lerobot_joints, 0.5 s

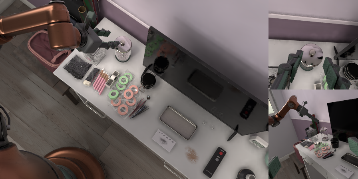R joints 41 36 -12 83 -58 88 -69, 539 -87 339, -22 96 -15, 97 22 2, 138. L joints -24 65 48 125 -123 86 38, 411 593 242, 54 34 -77, 53 -85 0, 48. Torso joints 372. Camera 418 124 1101, 7 27 -96, 99 -13 3
{"right_j1.pos": 40.7, "right_j2.pos": 35.6, "right_j3.pos": -11.5, "right_j4.pos": 83.0, "right_j5.pos": -57.7, "right_j6.pos": 88.1, "right_j7.pos": -69.0, "right_grip.pos": 100, "left_j1.pos": -23.5, "left_j2.pos": 65.4, "left_j3.pos": 48.0, "left_j4.pos": 124.9, "left_j5.pos": -122.8, "left_j6.pos": 86.3, "left_j7.pos": 37.9, "left_grip.pos": 35, "t1.pos": 371.6}

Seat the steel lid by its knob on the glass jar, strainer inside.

{"done": true}
